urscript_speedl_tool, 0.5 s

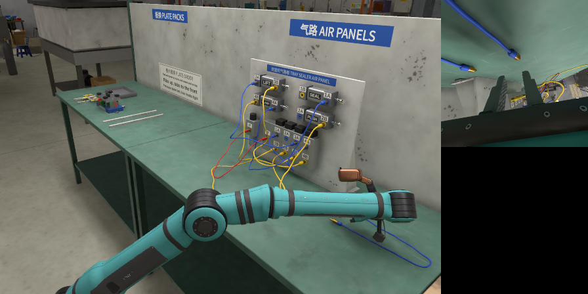R 429 687 979, -35 60 72, -90 0 -44, 28. Base. Camera 1597, 0 41 91, 100 0 0

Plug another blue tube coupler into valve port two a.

speedl(in_tool([0.025, 0.005, 0.043, -0.03, 0.00, -0.02]), a=5)
rq_move(191)
set_base([0.000, 0.000, 0.000])
